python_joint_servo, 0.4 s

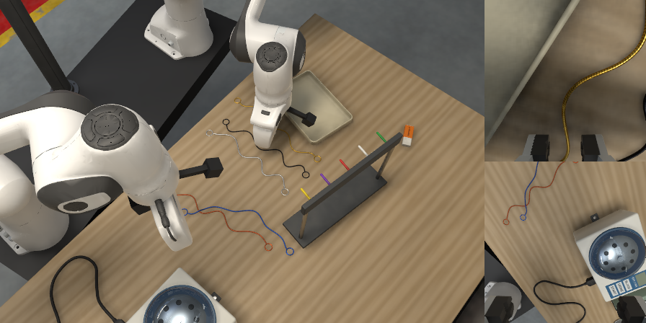R joints 84 -50 -53 132 -39 78 -185, 482 -244 355, 9 8 -99, 79 -61 2, 80. L joints 122 -57 -104 141 -81 57 -93, 470 168 25, 5 1 -100, 17 -99 0, 24. Camera 782 -449 1162, -26 37 -89, 86 51 -4
right.servo_j([1.465, -0.876, -0.920, 2.296, -0.673, 1.367, -3.226])
right.gripper.move(0.080)
left.servo_j([2.137, -0.998, -1.819, 2.453, -1.411, 0.988, -1.625])
left.gripper.move(0.024)

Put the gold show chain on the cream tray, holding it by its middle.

left.servo_j([2.155, -1.006, -1.848, 2.446, -1.434, 0.976, -1.616])
